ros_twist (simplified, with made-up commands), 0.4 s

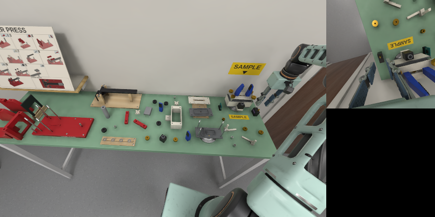R 629 -218 100, 3 1 -100, -22 98 0, 36. Base. Camera -6 157 653, 61 18 -77, 29 -96 0

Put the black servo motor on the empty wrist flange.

twist: {linear: {x: 0.000, y: 0.002, z: -0.024}, angular: {x: 0.00, y: 0.00, z: 0.00}}
gripper: {position: 0.036}
cmd_vel: {linear: {x: 0.000, y: 0.000}, angular: {z: 0.000}}
